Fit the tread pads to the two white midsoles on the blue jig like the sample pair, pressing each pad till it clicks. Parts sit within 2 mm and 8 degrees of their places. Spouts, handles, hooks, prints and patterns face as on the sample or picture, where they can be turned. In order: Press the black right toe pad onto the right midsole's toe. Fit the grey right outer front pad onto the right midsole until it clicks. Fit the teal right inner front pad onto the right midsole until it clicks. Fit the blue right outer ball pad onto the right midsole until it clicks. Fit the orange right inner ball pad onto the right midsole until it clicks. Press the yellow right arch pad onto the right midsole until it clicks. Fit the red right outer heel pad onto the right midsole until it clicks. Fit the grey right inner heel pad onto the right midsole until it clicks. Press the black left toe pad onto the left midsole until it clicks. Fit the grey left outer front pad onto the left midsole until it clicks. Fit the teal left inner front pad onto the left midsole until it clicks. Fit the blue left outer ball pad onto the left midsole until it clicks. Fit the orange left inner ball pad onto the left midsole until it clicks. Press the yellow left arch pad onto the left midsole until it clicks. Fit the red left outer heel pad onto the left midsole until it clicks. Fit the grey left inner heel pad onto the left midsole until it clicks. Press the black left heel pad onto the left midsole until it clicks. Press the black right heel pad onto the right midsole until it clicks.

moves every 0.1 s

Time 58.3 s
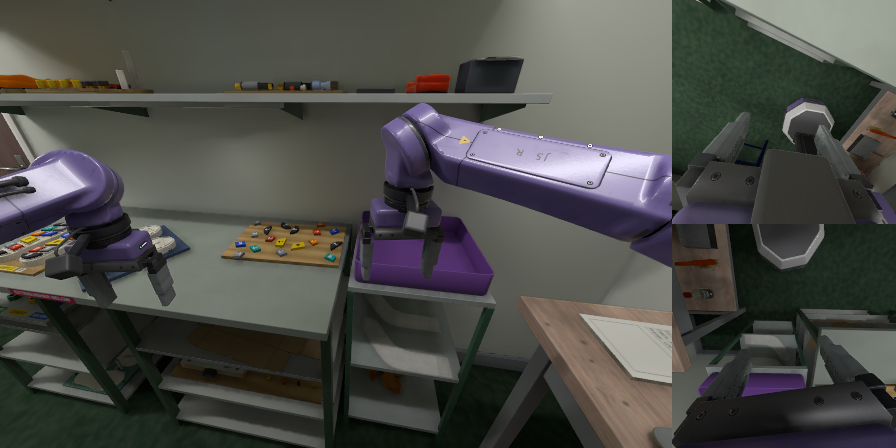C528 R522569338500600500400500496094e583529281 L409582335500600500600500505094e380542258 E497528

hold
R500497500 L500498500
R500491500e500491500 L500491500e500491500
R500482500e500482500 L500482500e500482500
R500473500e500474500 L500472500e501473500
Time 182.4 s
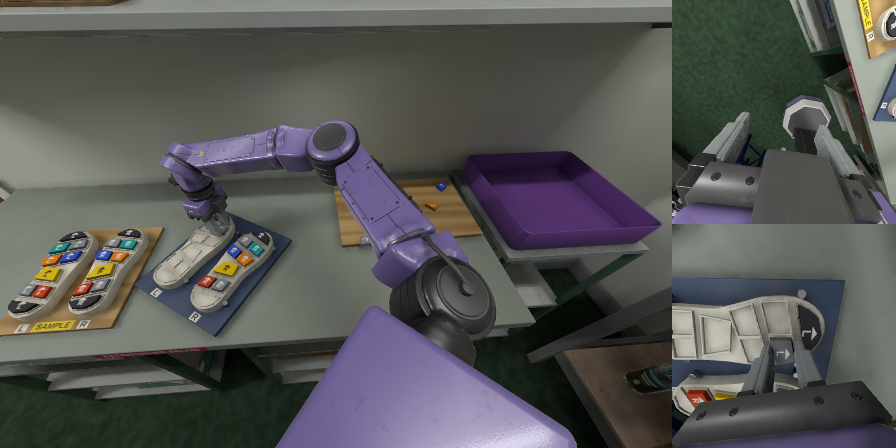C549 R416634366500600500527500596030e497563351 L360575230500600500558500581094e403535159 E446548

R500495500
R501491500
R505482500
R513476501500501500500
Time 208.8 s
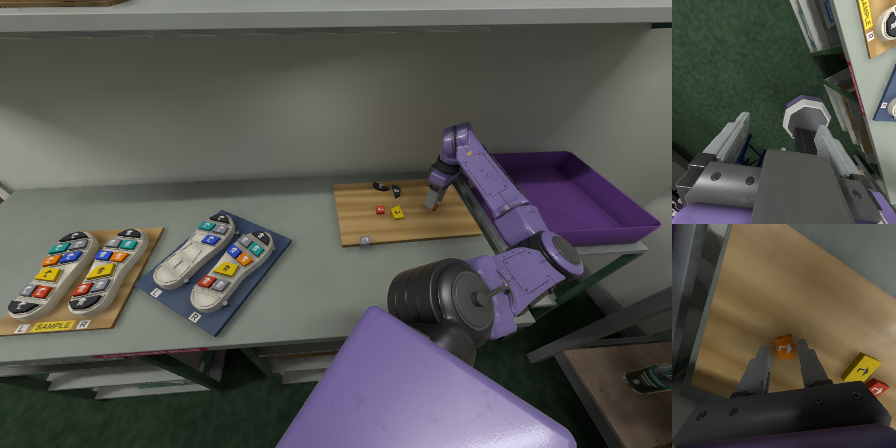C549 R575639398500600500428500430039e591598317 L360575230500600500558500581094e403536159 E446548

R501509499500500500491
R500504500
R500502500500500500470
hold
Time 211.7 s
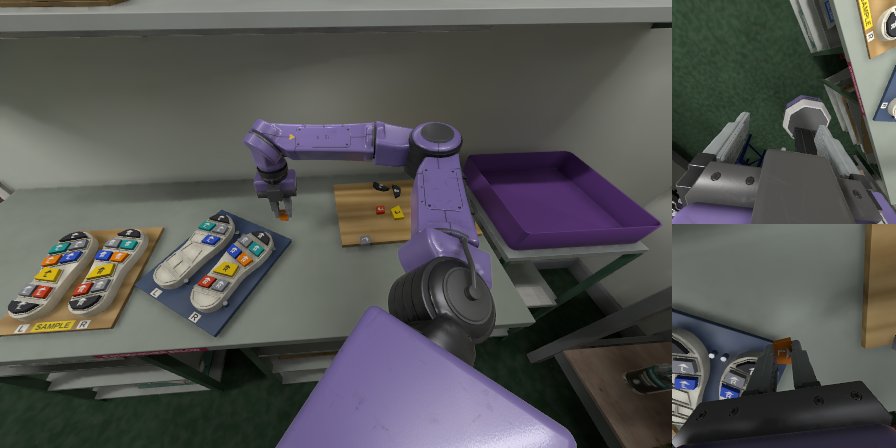C549 R457625372502600500599498513023e539566358 L360575230500600500558500581094e403535159 E446548

R417499483500451502500
R417499483500451502500
R417499483500451502500
R419499483500451501500
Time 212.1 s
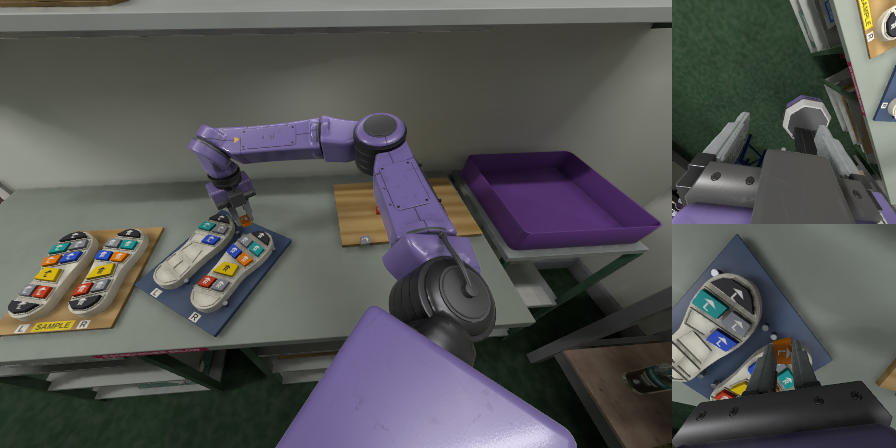C549 R431625366501600500578499563023e513562356 L360575230500600500558500581094e403535159 E446548

R423499484500454501500
R430500486501458501500
R444502489501467502500
R459504492501475502500
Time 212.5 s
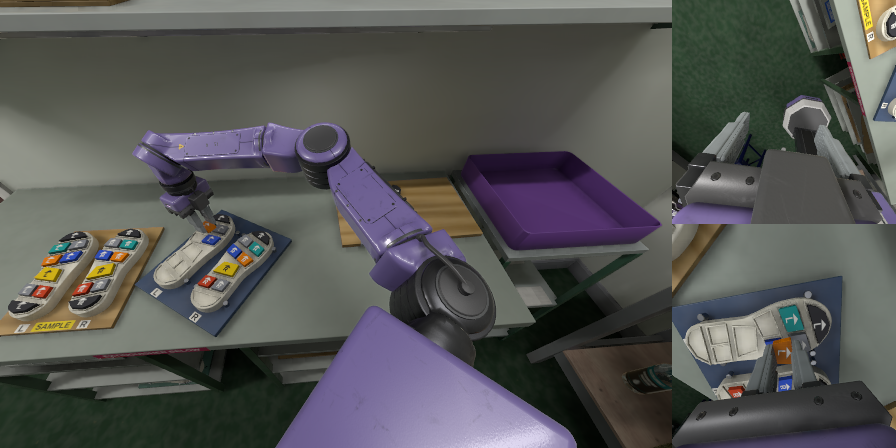C549 R408625361501600500540500592023e490563347 L360575230500600500558500581094e403535159 E446548

R475507496500485502500
R487508499500492501500
R495509501
R498508501
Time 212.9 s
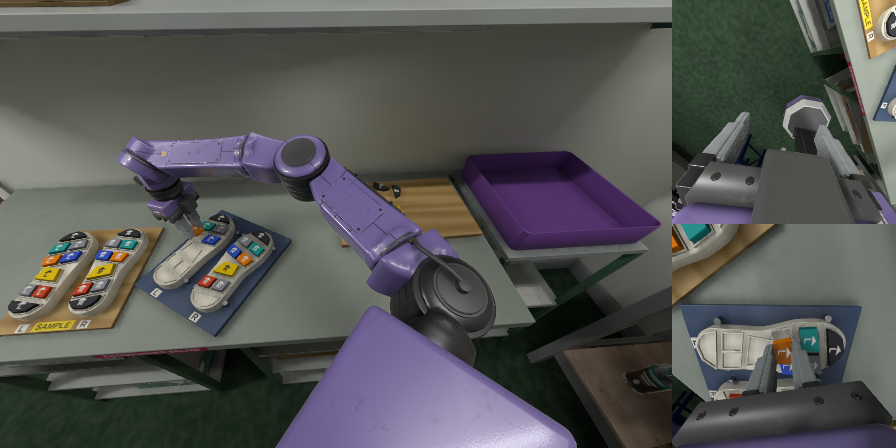C549 R402628360500600500527500596023e483565342 L360575230500600500558500581094e403535159 E446548

hold
hold
hold
hold
R500503500
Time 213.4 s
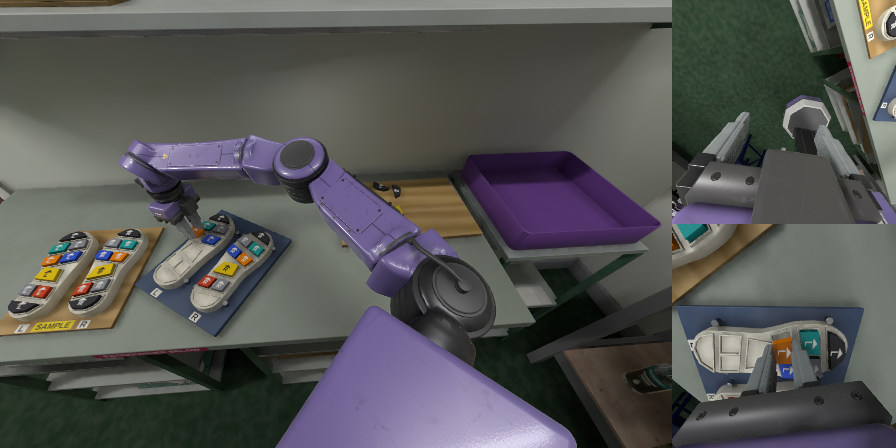C549 R401629360500600500527500596024e483566342 L360575230500600500558500581094e403536159 E446548

R499506500
R499509500
R499511500
R500512500
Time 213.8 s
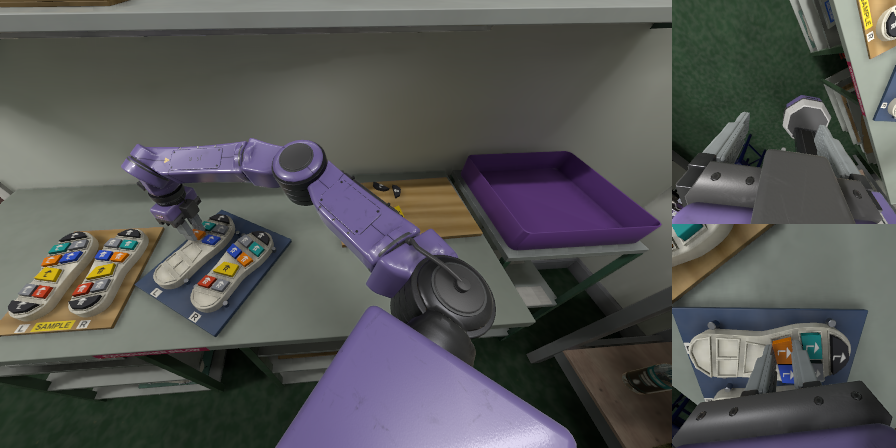C549 R401632360500600500527500596024e483567342 L360575230500600500558500581094e403536159 E446548

R500512500
R499513501
R499515502
R499519502
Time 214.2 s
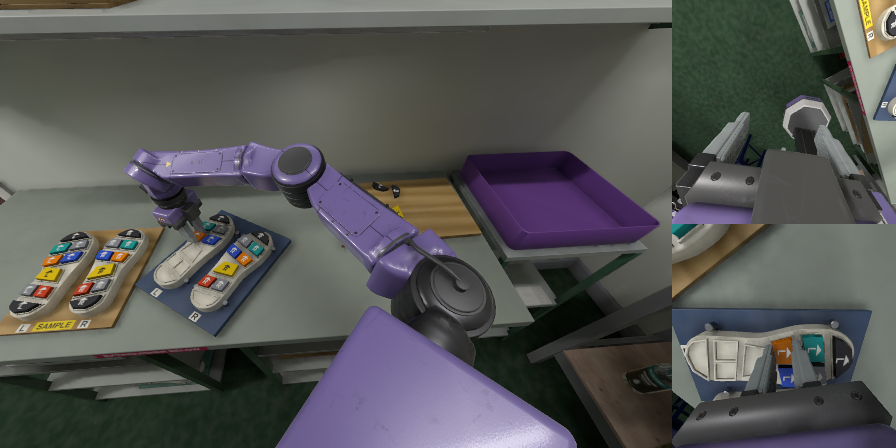C548 R400634361500600500527500596024e481569343 L360575230500600501558500581094e402536160 E446548

R499521502
R499521503
hold
hold
R500512502
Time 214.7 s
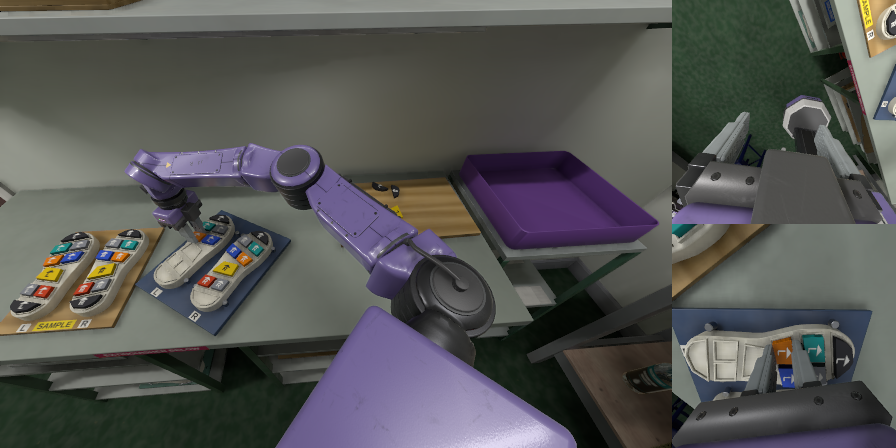C548 R400634361499600500527500596024e480569343 L360575231500600501558500581094e401536161 E446548

R500504501
R500501501
R500500501500500500510
R500500501500500500506
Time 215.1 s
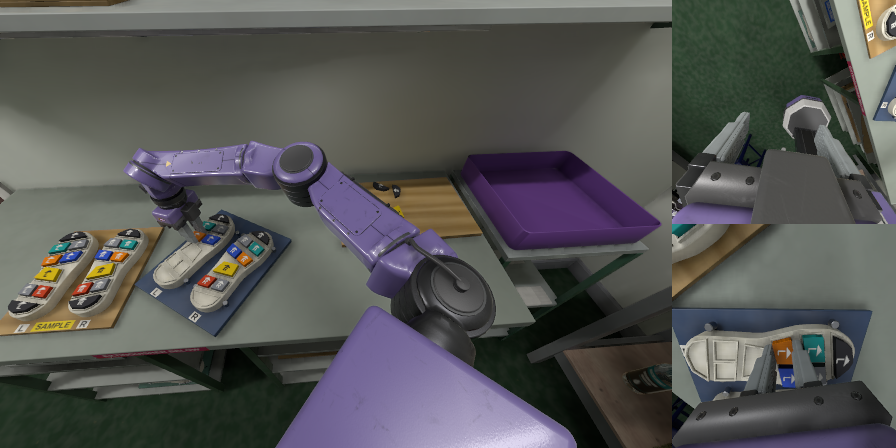C549 R401633360500600500527500596034e482568342 L360575230500600500558500581094e402535159 E446548

R500499501
R500495500
R501491500
R504482500500501500500
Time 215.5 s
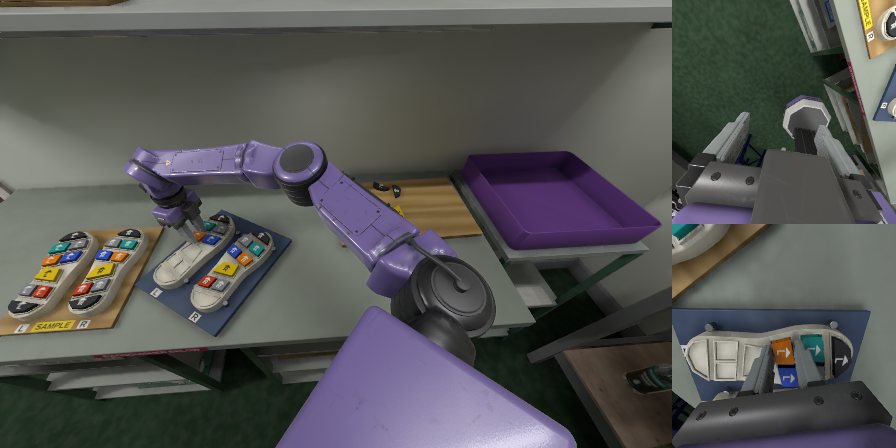C549 R401633360500600500527500596030e483568342 L360575230500600500558500581094e403535159 E446548

R511476502500502500500
R526477506500506500500
R544483509500510500511
R562492513499514500500
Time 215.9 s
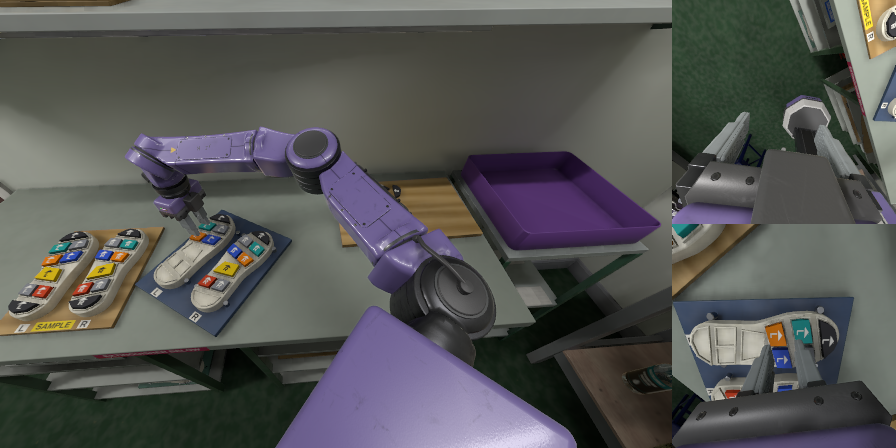C549 R408626362500600501532499595030e491563347 L360575230500600501558499581094e403535160 E446548

R575497515499517500500
R582499517499518499500
R585500516500519499500
R586500516500519499500e585507513
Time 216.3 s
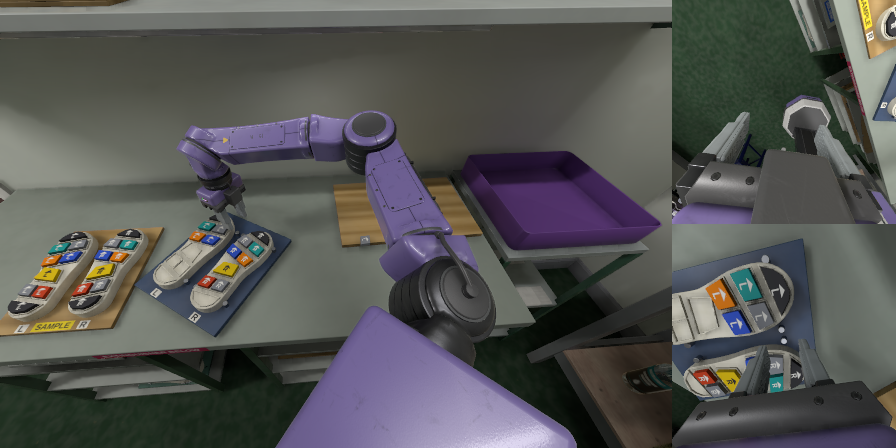C549 R432625367499600501550500587041e515561356 L360575230500600500558500581094e403535159 E446548

R586500516499520499500e584512506
R586501517499520499500
R586501517499520499500
R586501517500519499500
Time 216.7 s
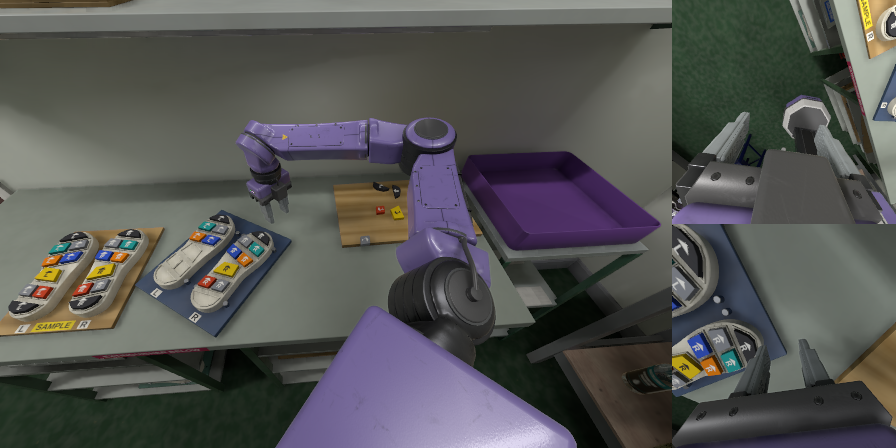C549 R459625372499600500567500574041e542565357 L360575230500600500558500581094e402536159 E446548

R586500516500519499500
R586501516500519499500
R586501516499520499500
R586501517499520499500
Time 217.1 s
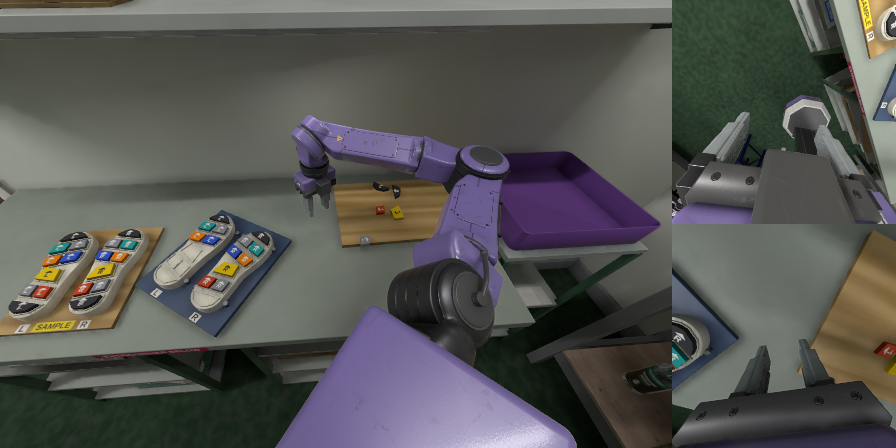C549 R487625378499600501581500558041e566576349 L360575230500600501558500581094e402536159 E446548

R586501517499520499500
R586501517500519499500
R586501517500519498500
R584502516500519498500
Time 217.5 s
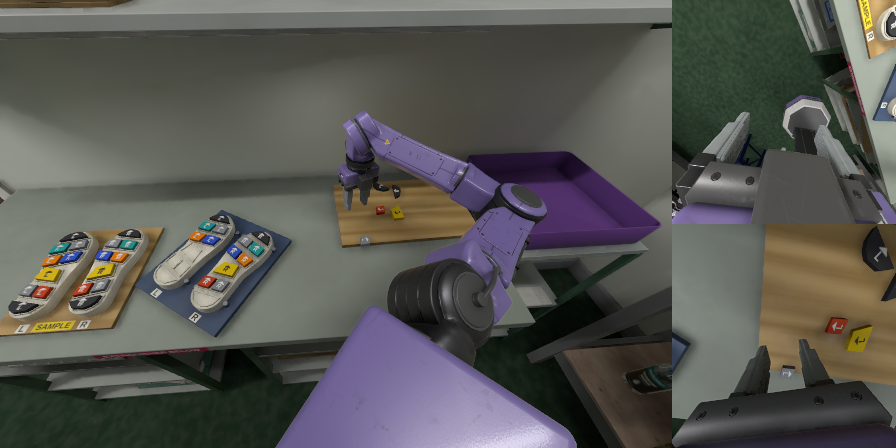C549 R514625383499600500592501539041e581587335 L360575230500600500558500581094e402536159 E446548

R580503516500518498500
R569509514500516499500e522505468
R558515512500513499500e516504474
R542520508500509499500
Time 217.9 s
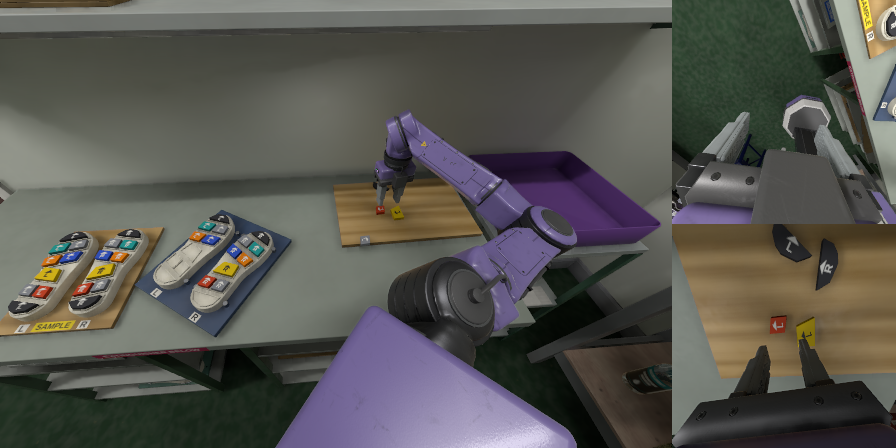C549 R537627388499600500598501522041e589590324 L360575230500600500558500581094e402536159 E446548

R528521506500506499500
R515519503
R507514502
R502509500
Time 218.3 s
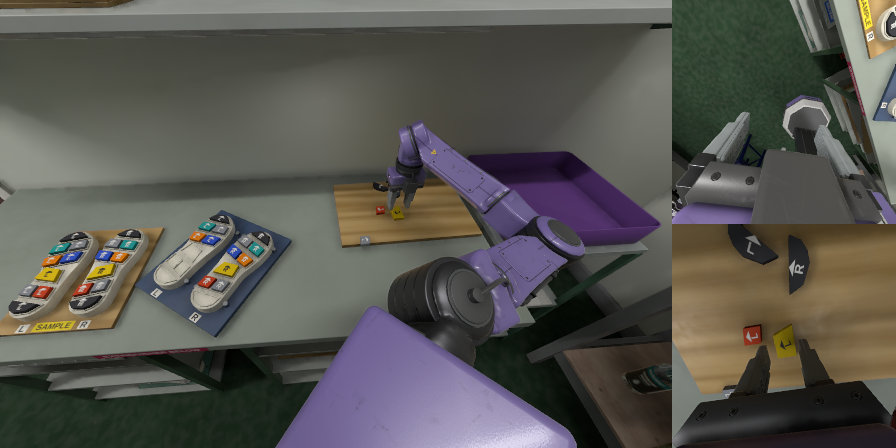C549 R544634389500600500599500517041e591593321 L360576230500600500558500581094e402536159 E446548

R500505500
hold
hold
R500500500
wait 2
R500504500
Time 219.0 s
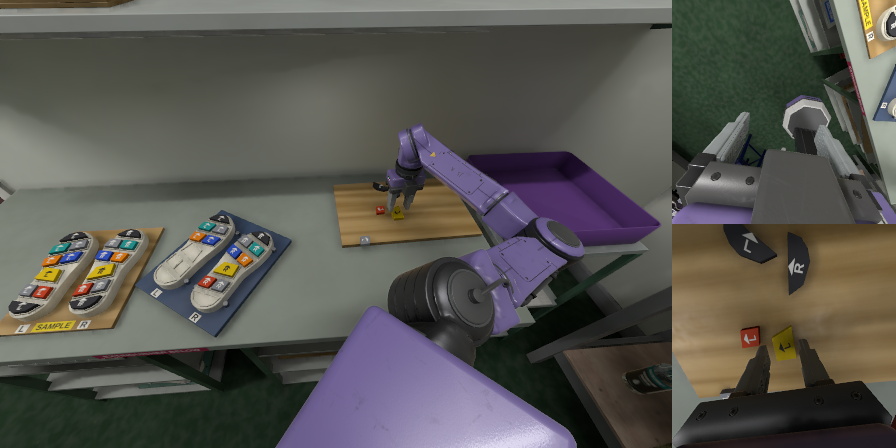C549 R544635389500600500599500517041e591593321 L360576230500600500558500581094e402536159 E446548

R500508500
R500512500
R500514500
R500512500
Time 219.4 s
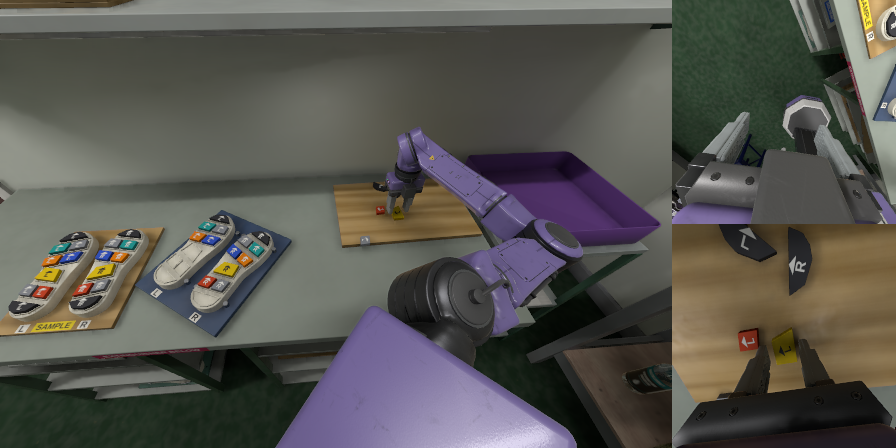C549 R544637389500600500599500517041e591594320 L360576230500600500558500581094e403536159 E446548

R500509500500501500495
R500505500
hold
hold
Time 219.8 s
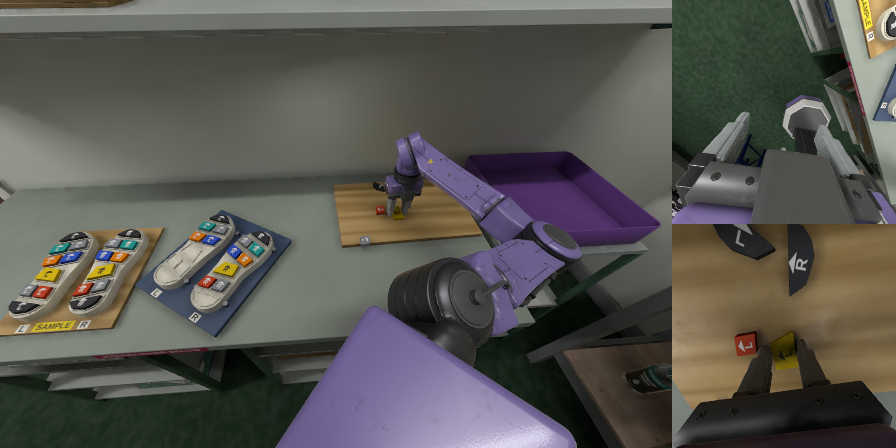C549 R544640389500600500599500516036e590595320 L360576230500600500558500581094e402536159 E446548

R500500500500500500464
hold
R500499500
R500494500
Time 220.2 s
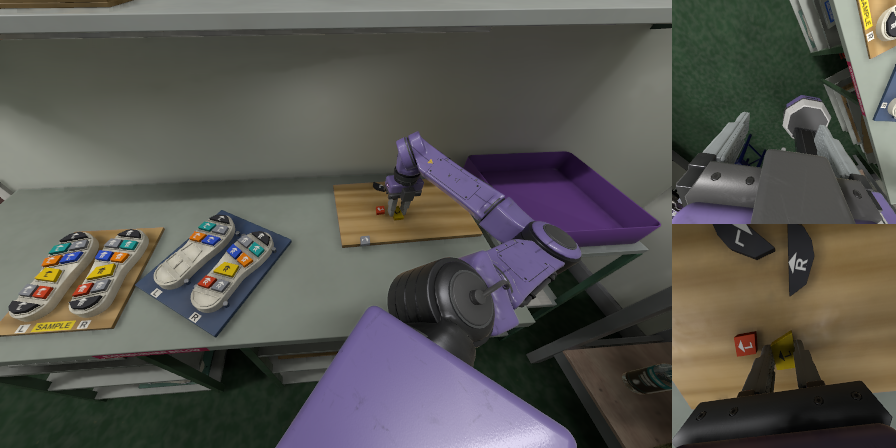C549 R544640390500600500599500516029e590595320 L360576230500600500558500581094e402536159 E446548

R499487500500499500500
R495473498500495500500
R487461496500490500500
R472460492500478500500
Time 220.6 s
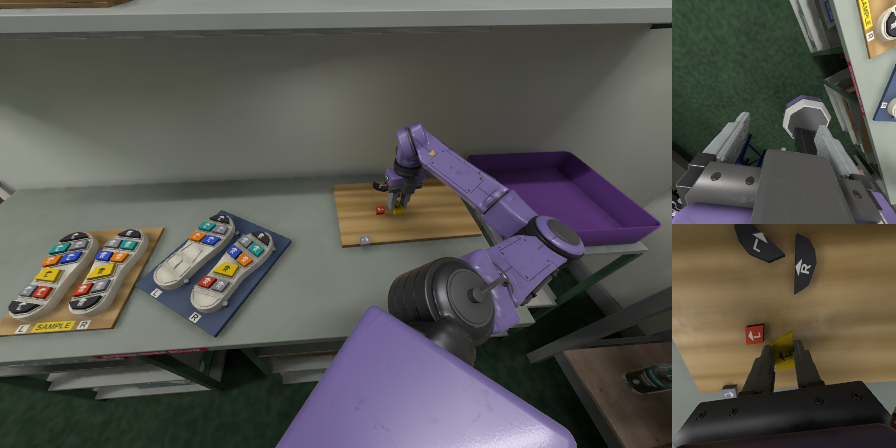C549 R542632389500600500597500522029e590592321 L360575230500600500558500581094e402536159 E446548

R457467488500467500500
R444481484500457500500
R438491482499452500500
R435498481500450500500
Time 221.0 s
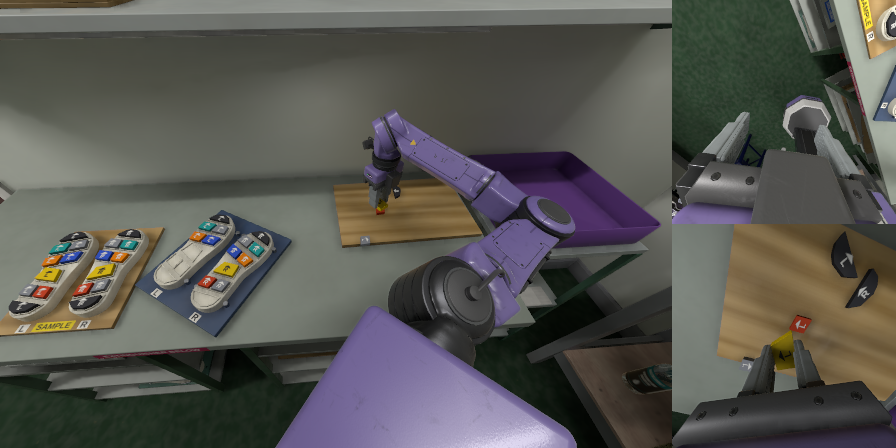C549 R525625384500600500577500564029e587587328 L360576230500600500558500581094e403536159 E446548

R435500481500449500500
R434500481500449500500
R434500481500448501500
R434500481499449501500
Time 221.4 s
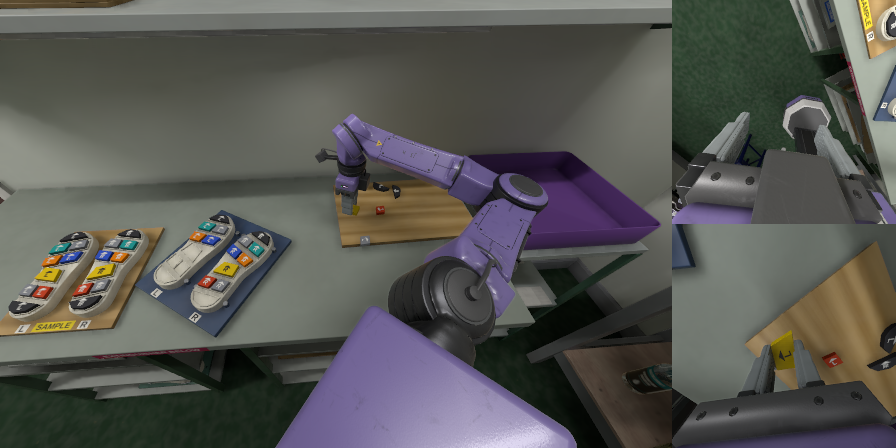C549 R504625378501600500530499595029e579582339 L360576230500600500558500581094e403536159 E446548

R434500481499449501500
R434500481500449501500
R434500481500449501500
R434500481500449501500
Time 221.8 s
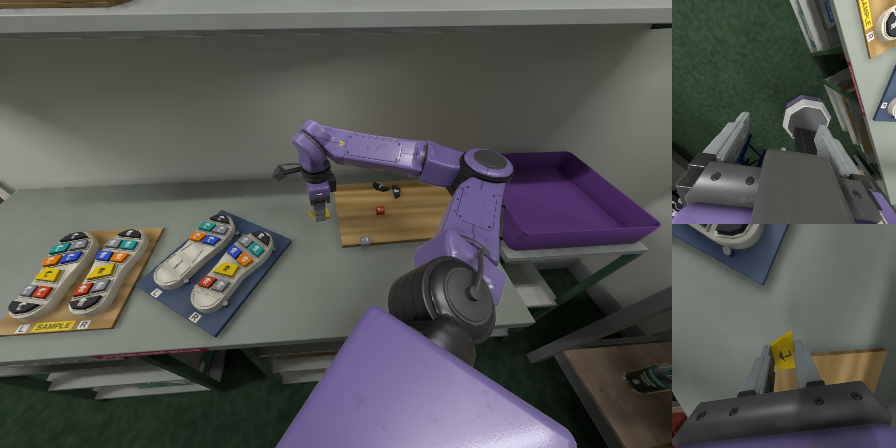C549 R482625372501600500473500596029e565575349 L360576230500600500558500581094e403536159 E446548

R434500481500449501500
R434499481500448501500
R434500481500448501500e441483516
R434500481500449501500e438486512
